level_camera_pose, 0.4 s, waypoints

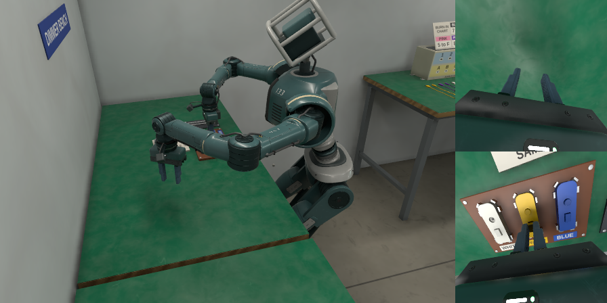R -92 709 1379, -1 100 0, -24 -1 97, 10. L -210 667 973, -1 100 0, -95 -1 31, 44. Base. Camera 1560, -1 50 87, 100 2 0
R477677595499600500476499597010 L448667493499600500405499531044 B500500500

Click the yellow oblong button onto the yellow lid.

R477679595499600500476499597006
